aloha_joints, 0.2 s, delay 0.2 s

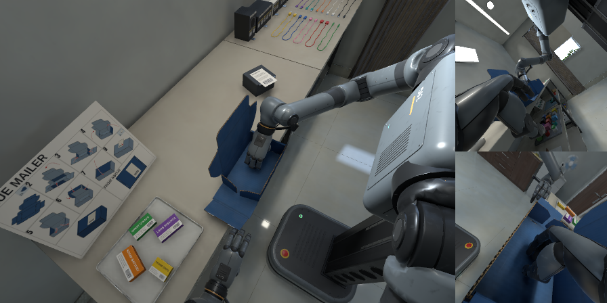R joints 21 35 -49 114 56 -68 -31, 415 -8 819, 0 -5 -100, 2 100 -5, 21, tips 17 28 124, 25 65 124, 6 66 124, -14 65 121. L joints -15 48 -2 85 133 -89 -108, 327 294 804, 8 -72 -69, -8 68 -73, 63, tips 17 -7 124, 27 -86 125, 6 -86 124, -16 -83 121. Torso joints 695. Base. Camera 271 417 1565, 31 -45 -84, -85 -52 -4
[-0.254, 0.839, -0.026, 1.478, 2.322, -1.552, -1.881, 0.65, 0.017, -0.007, 0.124, 0.027, -0.086, 0.125, 0.006, -0.086, 0.124, -0.016, -0.083, 0.121, 0.361, 0.612, -0.859, 1.993, 0.977, -1.181, -0.547, 0.22, 0.017, 0.028, 0.124, 0.025, 0.065, 0.124, 0.006, 0.066, 0.124, -0.014, 0.065, 0.121, 0.695, 0.000, 0.000, 0.000]

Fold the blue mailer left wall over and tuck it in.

[-0.031, 0.841, -0.148, 1.364, 2.257, -1.705, -1.826, 0.65, 0.017, -0.007, 0.124, 0.027, -0.086, 0.125, 0.006, -0.086, 0.124, -0.017, -0.091, 0.121, 0.361, 0.600, -0.881, 1.958, 0.956, -1.174, -0.547, 0.36, 0.017, 0.028, 0.124, 0.027, 0.089, 0.126, 0.006, 0.069, 0.126, -0.014, 0.065, 0.121, 0.694, 0.000, 0.000, -0.004]
